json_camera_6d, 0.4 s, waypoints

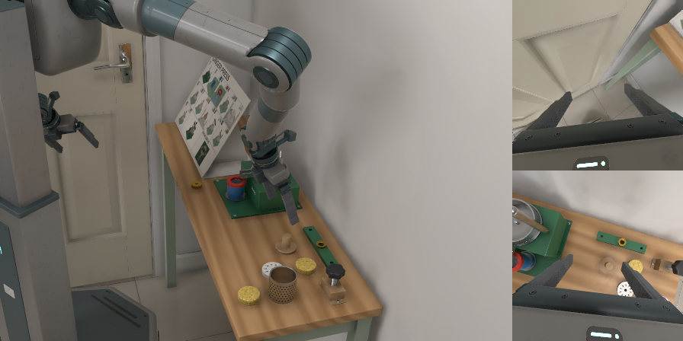R 71 98 1669, 26 73 63, 44 49 -75, 118. L -624 -85 2143, 25 45 86, 97 -12 -22, 128. Base. Camera 1059, 5 -85 -52
{"right": {"position": [0.071, 0.098, 1.669], "rotation": [0.859, -0.471, 0.199, 0.443, 0.489, -0.751], "gripper": 0.118}, "left": {"position": [-0.624, -0.085, 2.143], "rotation": [-0.010, -0.886, 0.463, 0.969, -0.123, -0.216], "gripper": 0.128}, "base": [0.000, 0.000, 0.000]}

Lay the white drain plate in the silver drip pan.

{"right": {"position": [0.059, 0.141, 1.626], "rotation": [0.941, -0.294, -0.168, -0.006, 0.482, -0.876], "gripper": 0.118}, "left": {"position": [-0.625, -0.085, 2.144], "rotation": [-0.010, -0.890, 0.455, 0.970, -0.120, -0.214], "gripper": 0.128}, "base": [0.000, 0.000, 0.000]}
